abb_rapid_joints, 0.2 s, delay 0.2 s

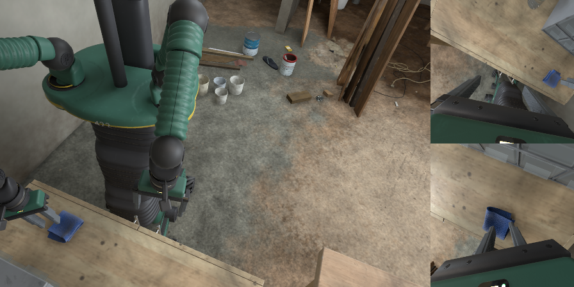R joints 20 58 44 91 -34 50 8, 520 -68 925, -8 18 -98, 40 -89 -20, 36. L joints 43 26 33 105 -7 54 -3, 467 281 1063, 1 -14 -99, 9 -99 14, 110. Torso joints 710. Base. Camera 824 449 1807, -64 -6 -77, -18 98 7
T_ROB_R: MoveAbsJ [19.9,57.8,44.0,90.5,-33.7,49.6,8.2], vmax, fine, tool0;
T_ROB_R: g_MoveTo 35.8;
T_ROB_L: MoveAbsJ [43.4,25.7,33.3,105.1,-7.4,54.2,-3.0], vmax, fine, tool0;
T_ROB_L: g_MoveTo 110.0;
Set_torso [709.8];
Set_base [0.0,0.0,0.0];

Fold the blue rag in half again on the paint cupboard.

T_ROB_R: MoveAbsJ [18.4,62.4,46.1,83.8,-36.7,56.7,-7.3], vmax, fine, tool0;
